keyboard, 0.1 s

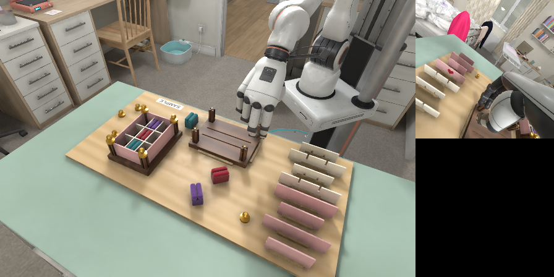R 162 497 551, -2 100 -1, -48 -2 -88, 17, tips 22 46 177, 33 83 178, 9 85 178, -14 57 94, -30 56 84. Camera 632, 1 70 71, 100 -1 0

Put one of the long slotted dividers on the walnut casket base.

> d13 f1 s4 x7 thumb 0 3 -1 index 0 -3 -1 middle 0 0 -1
